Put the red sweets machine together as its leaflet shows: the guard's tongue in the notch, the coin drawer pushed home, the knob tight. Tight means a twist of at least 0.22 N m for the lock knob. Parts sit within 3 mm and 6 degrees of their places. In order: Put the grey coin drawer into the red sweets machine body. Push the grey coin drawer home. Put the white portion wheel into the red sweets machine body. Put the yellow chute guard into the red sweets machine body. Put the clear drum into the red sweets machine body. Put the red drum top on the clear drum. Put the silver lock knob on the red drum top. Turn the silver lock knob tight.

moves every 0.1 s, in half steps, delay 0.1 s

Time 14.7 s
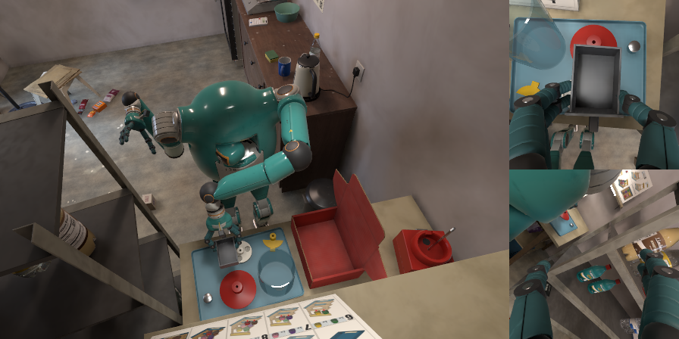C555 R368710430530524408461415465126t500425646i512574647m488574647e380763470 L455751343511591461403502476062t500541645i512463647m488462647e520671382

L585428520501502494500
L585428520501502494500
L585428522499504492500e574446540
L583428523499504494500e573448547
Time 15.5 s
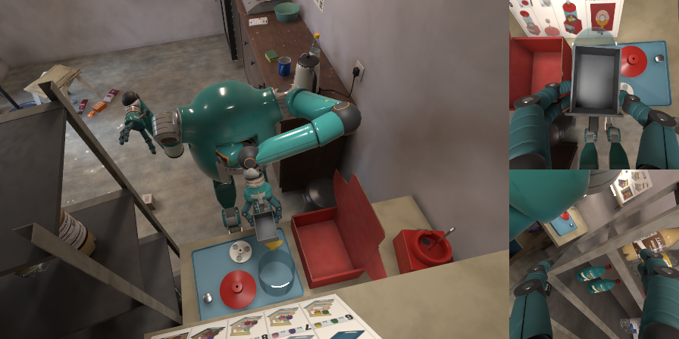C555 R368710430530524408461415465126t500425646i512574647m488574647e380763470 L491720352516590459402509482062t500541645i512463647m488462647e554650399

L584432527498504498500
L586432528498504500500e571484585
L588434530498504500500e568488592
L588436530498504500500e564498593
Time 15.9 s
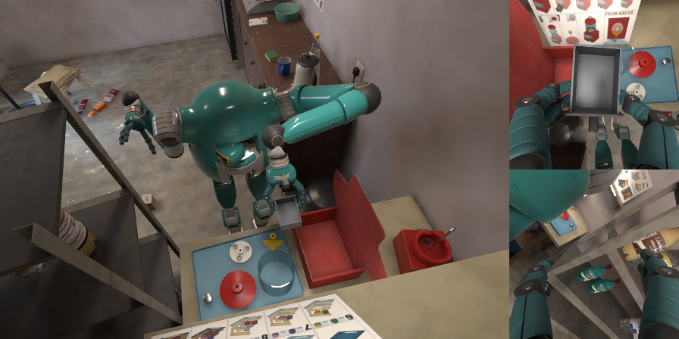C555 R368710430530524408460415465126t500425646i512574647m488574647e380763470 L512704359515589457402510485062t500541645i512463647m488462647e571646416

L590444531500504502500e558508592
L590440531498502502500e553510599
L593444535499502504500
L593450537501504504500
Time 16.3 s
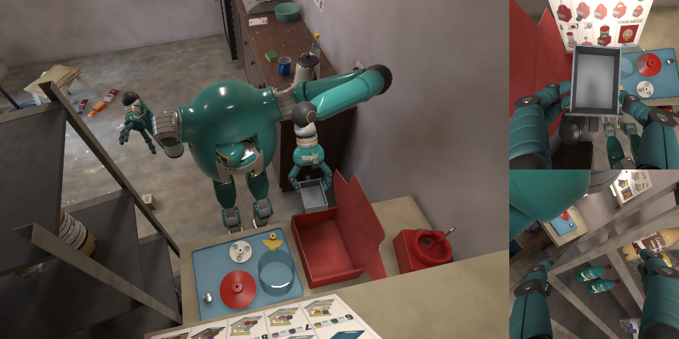C555 R368710430530524408461415465126t500425646i512574647m488574647e380763470 L531690366512588455401508488062t500541645i512463647m488462647e583646437

L596458539501504504500
L598464540503504504500
L601472544503504504500
L601482546503504504500
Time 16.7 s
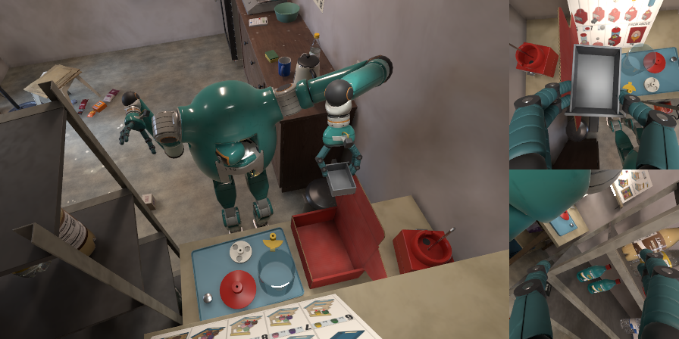C555 R368710430530524408461415465126t500425646i512574647m488574647e380763470 L549682373508589455401504491062t500541645i512463647m488462647e590652457

L601496546505504503500
L597510547505504503500
L595526547505504503500
L591540546507504503500
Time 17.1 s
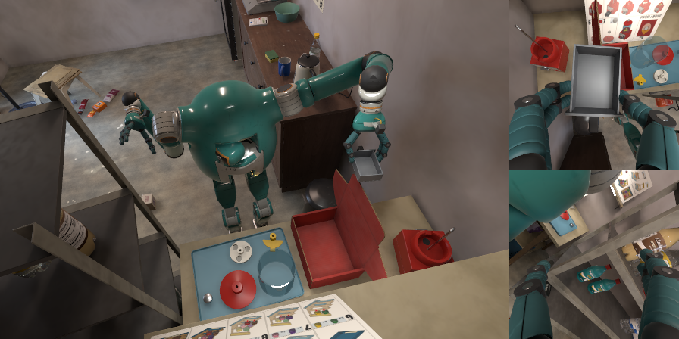C555 R368710430530524408461415465126t500425646i512574647m488574647e380763470 L573680384502590457400500495062t500541645i512463647m488462647e592659474

L586554540506504501500e496530551
L579564535506504501500e493524546
L572574532508504499500e492520540
L568582529508504499500e493514532
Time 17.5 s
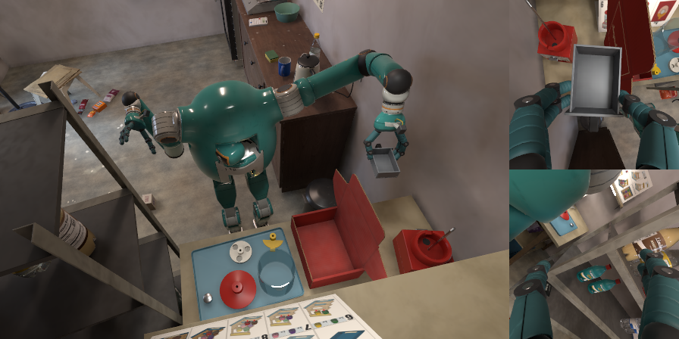C555 R368710430530524408461415465126t500425646i512574647m488574647e380763470 L591691393499592461400498498062t500541645i512463647m488462647e591665486

L561588522508504499500e496512523
L558592519508504499500
L555596511508504497500
L552594508506504497500
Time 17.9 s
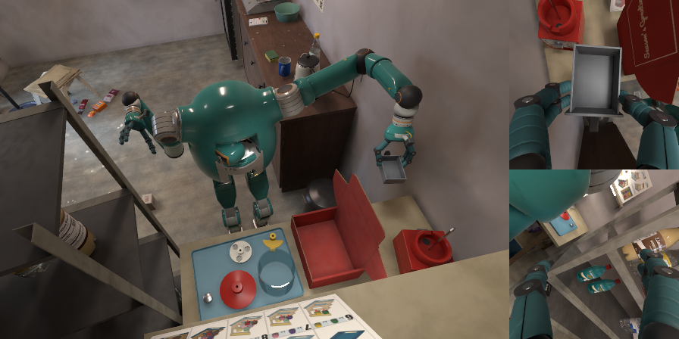C555 R368710430530524408461415465126t500425646i512574647m488574647e380763470 L605710399498594467400498502062t500541645i512463647m488462647e590667491

L543584503504504497500
L535572502504504497500
L524550500
L514532500502500500500
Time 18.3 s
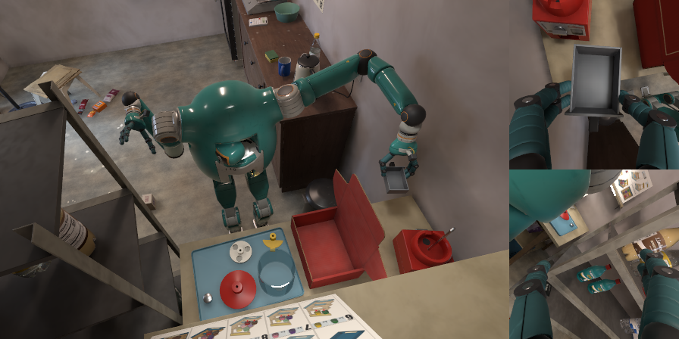C555 R368710430530524408461415465126t500425646i512574647m488574647e380763470 L614728401498595470400500505062t500541645i512463647m488462647e591667488

L508514501
hold
hold
hold
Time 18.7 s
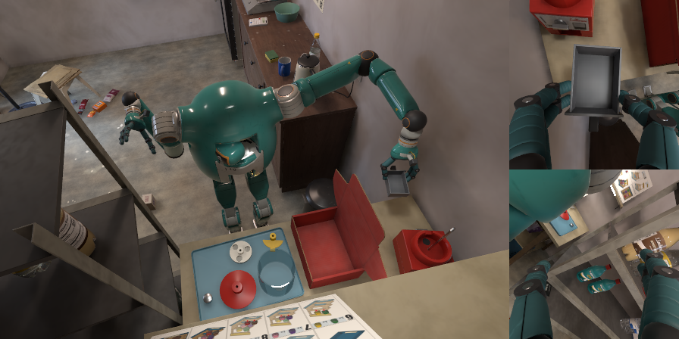C555 R368710430530524408461415465126t500425646i512574647m488574647e380763470 L616733401498596471400500505062t500541645i512463647m488462647e591667487

hold
L506512497500502500500
L513530492
L524554486502502500500
L534572482502502500500
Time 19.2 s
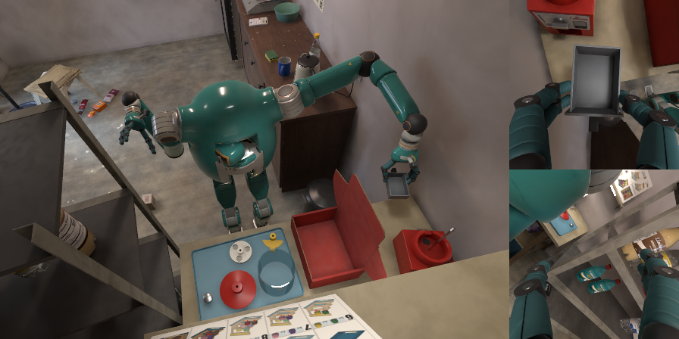C555 R368710430530524408461415465126t500425646i512574647m488574647e380763470 L618736400498596471400500506062t500541645i512463647m488462647e592666485

L541582477502502502500
L542582471502502502500
L543580464502502500500
L544578460
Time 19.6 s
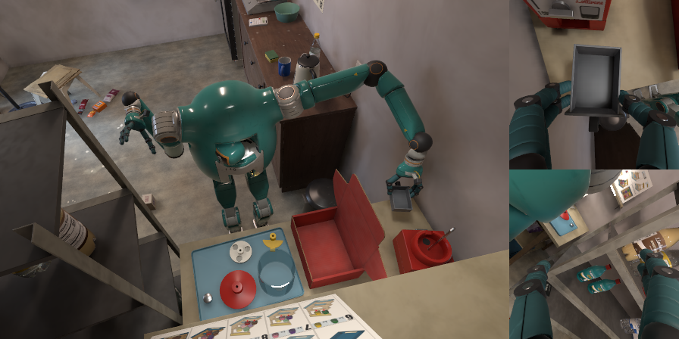C555 R368710430530524408461415465126t500425646i512574647m488574647e380763470 L627755394496596473400498507062t500541645i512463647m488462647e595667472

L543574454e508534403
L542566450500500500500
L534550448502500500500
L524536451
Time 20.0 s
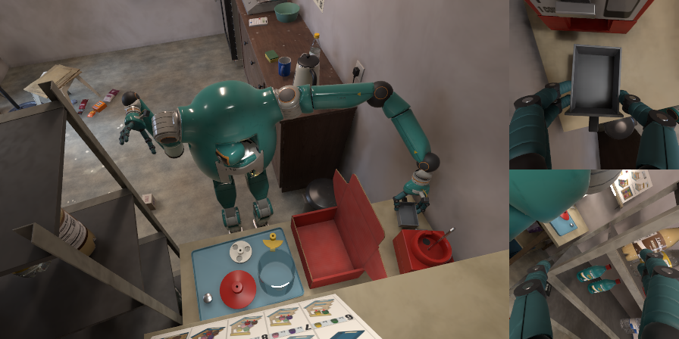C555 R368710430530524408461415465126t500425646i512574647m488574647e380763470 L636770384496597474400498508062t500541645i512463647m488462647e597675451

L512520462
L504508475502498498500
hold
hold
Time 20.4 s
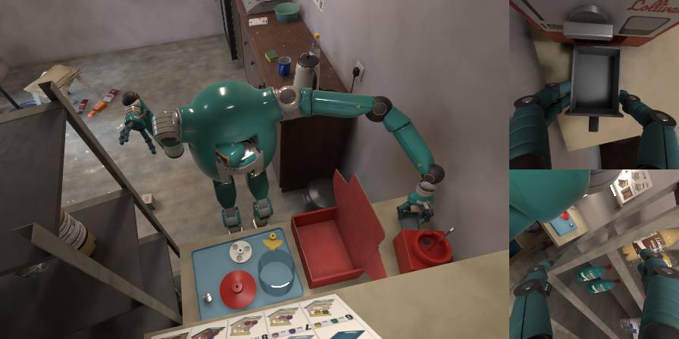C555 R368710430530524408461415465126t500425646i512574647m488574647e380763470 L639774378496597475400498507062t500541645i512463647m488462647e596682440

hold
hold
L500500498
L501498494
L501496492
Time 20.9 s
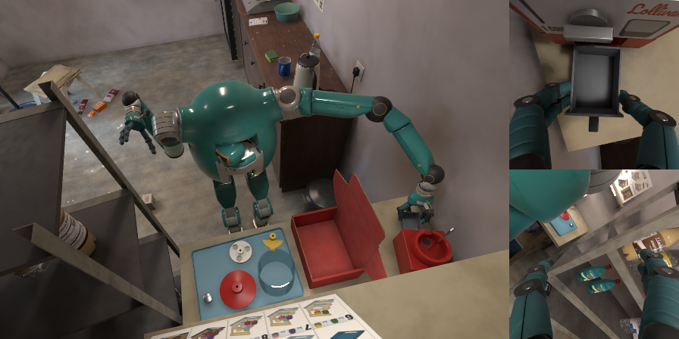C555 R368710430530524408461415465126t500425646i512574647m488574647e380763470 L639774377497597476400499507062t500541645i512463647m488462647e596682440

L500494490
L498494490498500500500
L499496492
L499492494
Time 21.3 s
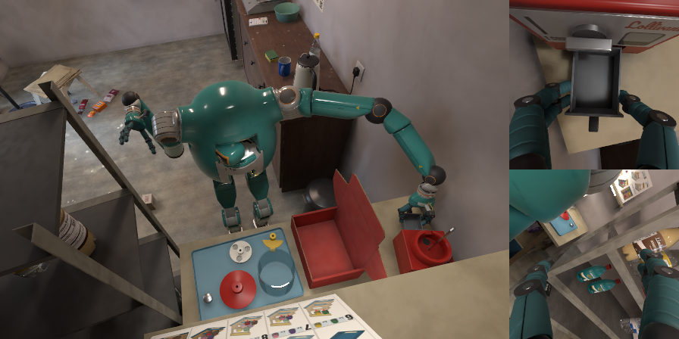C555 R368710430530524408461415465126t500425646i512574647m488574647e380763470 L638773375497597475400498507062t500541645i512463647m488462647e595683439

L499490496
L499492496
L499498494498500500500
L501502492494500501500
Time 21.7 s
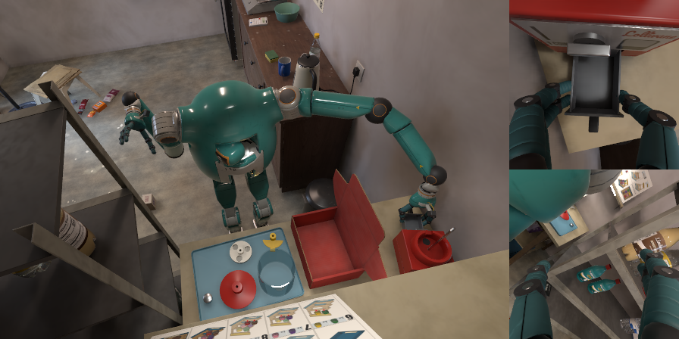C555 R368710430530524408461415465126t500425646i512574647m488574647e380763470 L638772374497597475400498507062t500541645i512463647m488462647e595682438

L501504492492500501500
L501506492490500500500
L501506492490500500500
L499504496
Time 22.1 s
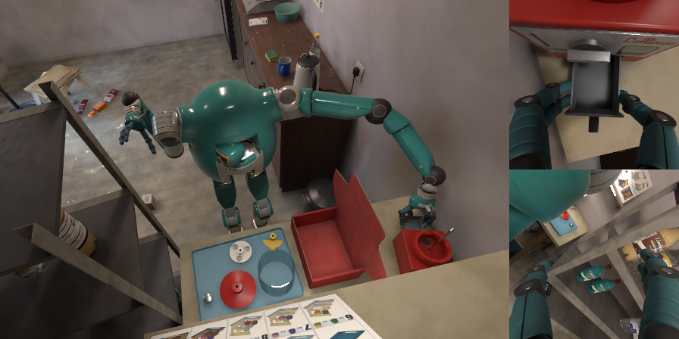C555 R368710430530524408461415465126t500425646i512574647m488574647e380763470 L638773372496595469400498507062t500541645i512463647m488462647e595684439

hold
hold
L502502498496500501500
L501504494492500499500
L498506486488500500500
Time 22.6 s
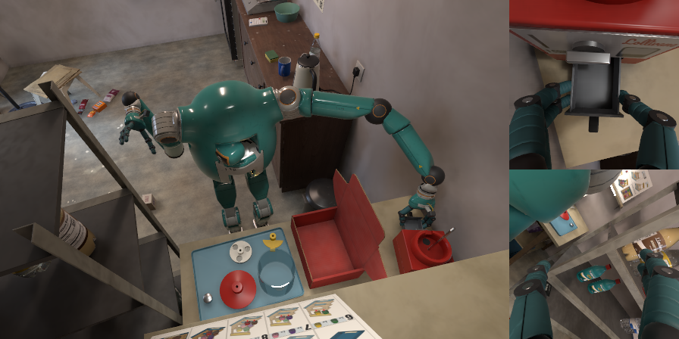C555 R368710430530524408461415465126t500425646i512574647m488574647e380763470 L638774371496594467400498507062t500541645i512463647m488462647e596685440

L499508482488500500500
L498508476490500500500
L498504476
L499502480496498501500
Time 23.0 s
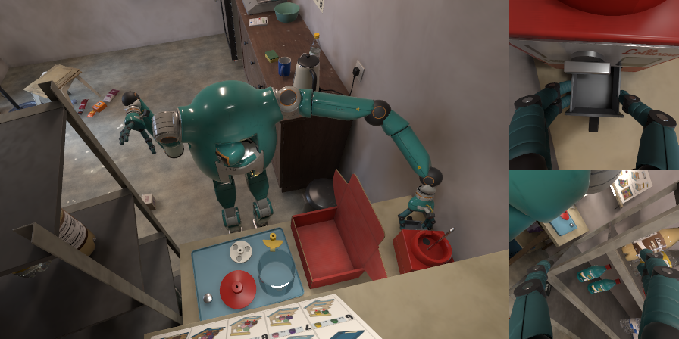C555 R368710430530524408461415465126t500425646i512574647m488574647e380763470 L638776367496591460400499508062t500541645i512463647m488462647e596687440

L500500486
L501500494
hold
hold
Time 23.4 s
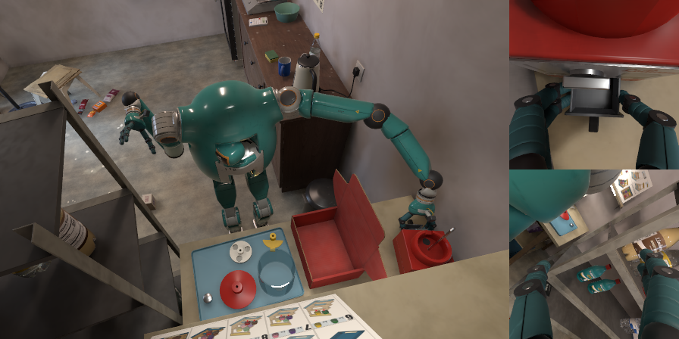C555 R368710430530524408461415465126t500425646i512574647m488574647e380763470 L638776364496591458400498507062t500541645i512463647m488462647e595689438

Lt500477495i500518497m500518497
Lt500492499i500506499m500506499
Lt500501500i500499500m500499500
Lt500502500i500498500m500498500
Lt500502500i500497500m500497500
Lt500503500i500496500m500496500
Lt500511500i500487500m500487500
L500502498t500514500i500484500m500485500
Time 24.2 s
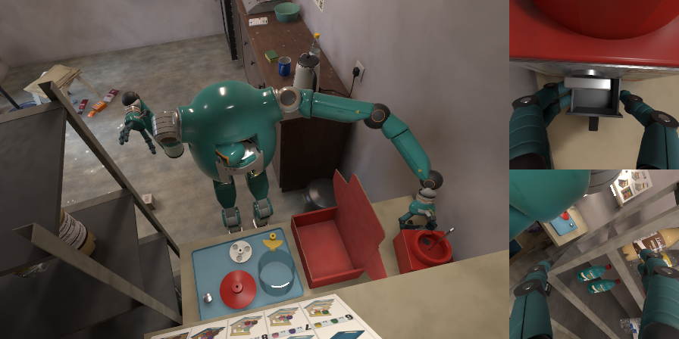C555 R368710430530524408461415465126t500425646i512574647m488574647e380763470 L638776364496591458400499507069t500545645i512460647m488459647e595689438

Lt500509500
hold
hold
hold
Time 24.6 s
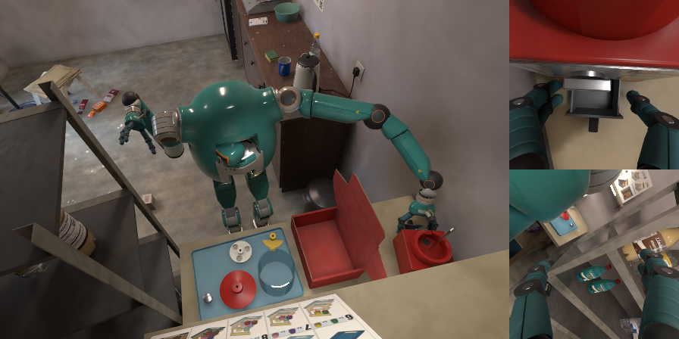C555 R368710430530524408461415465126t500425646i512574647m488574647e380763470 L638776364496591458400498507095t500557645i512444647m488445647e595689437

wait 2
L500500502
L500500512
L500502524
L501502542
